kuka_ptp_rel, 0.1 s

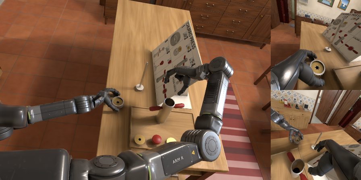R joints 49 70 -20 58 101 -94 -45, 434 -554 200, -12 24 -96, 84 54 3, 64, tips 15 7 125, 24 86 126, 6 86 125, -10 41 66, -21 39 60. L joints 56 -14 -86 54 17 -29 108, 476 -323 19, -7 -76 -64, -100 9 0, 78, tips 15 0 124, 23 -93 126, 6 -93 125, -9 -40 66, -21 -39 60. Torso joints 340. Base. Camera -114 -191 888, 59 -21 -78, -13 -98 17

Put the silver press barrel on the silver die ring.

R: PTP_REL {A1 -1.44, A2 0.99, A3 0.81, A4 2.19, A5 1.37, A6 -1.66, A7 -4.75}
R: GRIP(64.0)
L: GRIP(78.3)
